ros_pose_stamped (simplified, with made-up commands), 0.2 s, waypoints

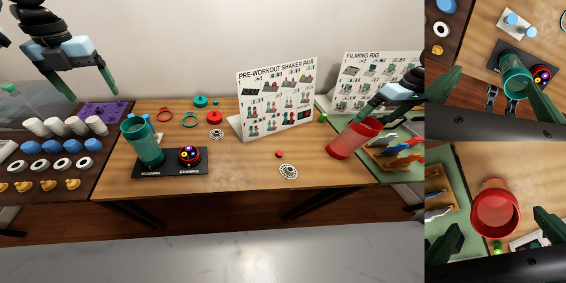R 509 -577 193, 0 0 -100, -1 100 0, 110. L 541 301 305, 0 0 -100, 21 -98 0, 98. Base. Camera 175 -4 520, 63 -4 -77, -6 -100 0
right_pose: {position: {x: 0.5086, y: -0.5775, z: 0.1930}, orientation: {x: -0.005, y: 1.000, z: -0.002, w: 0.002}}
right_gripper: {position: 0.1100}
left_pose: {position: {x: 0.5410, y: 0.3014, z: 0.3050}, orientation: {x: 0.995, y: 0.104, z: -0.001, w: 0.001}}
left_gripper: {position: 0.0977}
base: {forward: 0.0000, left: 0.0000, turn_left: 0.000}

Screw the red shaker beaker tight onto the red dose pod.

right_pose: {position: {x: 0.5081, y: -0.5775, z: 0.1644}, orientation: {x: -0.005, y: 1.000, z: -0.002, w: 0.002}}
left_pose: {position: {x: 0.5409, y: 0.3014, z: 0.3050}, orientation: {x: 0.995, y: 0.103, z: -0.001, w: 0.002}}
